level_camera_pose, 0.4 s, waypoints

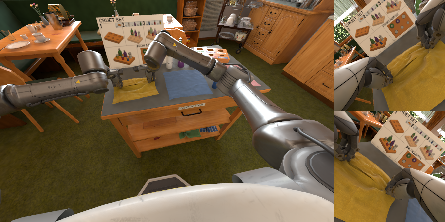R -95 420 545, 0 100 0, -30 0 95, 0, tips 21 64 130, 25 74 136, 7 76 134, -11 72 131. L -272 420 493, 0 100 0, 17 0 -99, 0, tips 21 -63 130, 26 -76 135, 6 -70 134, -11 -71 131. Base. Camera 1254, 0 79 62, 100 0 0
R476605386500600500470500595000t500500500i500500500m500500500r500500500 L432605373500600500517500401000t500500500i500500500m500500500r500500500 B500500500

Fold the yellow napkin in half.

R476602386t501517490i498482494m499499499r500500501 L432602373500600500517500401000t501483490i498515496m500505498
